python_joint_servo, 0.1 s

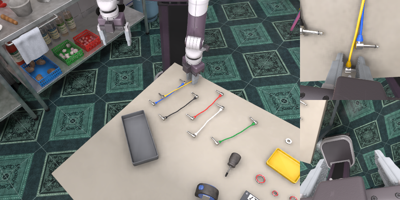R joints 5 8 45 100 0 28 -5, 386 -220 220, 0 0 -100, 0 -100 0, 94. L joints -15 55 31 90 2 4 -35, 392 100 14, -1 0 -100, -75 -67 1, 28. Torso joints 817. Camera 1136 94 832, -59 -17 -79, -15 98 -9
right.servo_j([0.095, 0.134, 0.782, 1.739, 0.000, 0.487, -0.094])
right.gripper.move(0.094)
left.servo_j([-0.260, 0.966, 0.543, 1.568, 0.035, 0.069, -0.616])
left.gripper.move(0.028)
torso.move(0.817)

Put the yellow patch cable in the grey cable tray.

right.servo_j([0.095, 0.135, 0.782, 1.738, 0.000, 0.488, -0.094])
left.servo_j([-0.261, 0.967, 0.542, 1.571, 0.016, 0.063, -0.597])
